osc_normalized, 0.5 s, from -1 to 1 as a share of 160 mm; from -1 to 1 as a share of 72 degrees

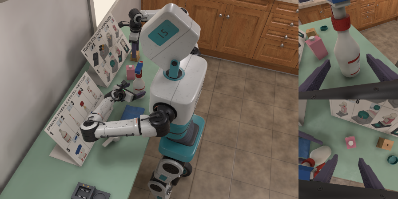R 394 -295 233, 1 1 -100, 18 -98 -1, 61. L 327 -142 86, -18 -84 -52, -98 22 0, 106. Base. Camera -166 994 1457, 22 -61 -76, -93 -37 3

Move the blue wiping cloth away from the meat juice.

[0.000, 0.000, 0.000, 0.003, 0.000, 0.001, 0.05, 0.028, 0.116, 0.070, 0.000, 0.000, 0.000, -0.66, 0.000, 0.000, 0.000]
